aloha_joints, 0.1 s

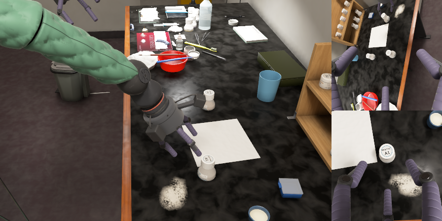R joints -7 46 25 65 119 -25 25, 751 -95 110, 53 -1 -85, 40 -88 26, 74. L joints 25 -7 21 112 53 43 49, 499 248 331, 55 -58 -60, -81 -54 -22, 102. Torso joints 193. Camera 635 -721 684, 7 80 -59, 100 -9 0
[0.431, -0.114, 0.358, 1.948, 0.929, 0.745, 0.861, 1.00, -0.120, 0.801, 0.428, 1.136, 2.080, -0.429, 0.435, 0.72, 0.193]

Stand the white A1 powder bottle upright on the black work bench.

[0.431, -0.114, 0.358, 1.948, 0.929, 0.745, 0.861, 1.00, -0.117, 0.817, 0.422, 1.125, 2.084, -0.428, 0.429, 0.72, 0.193]
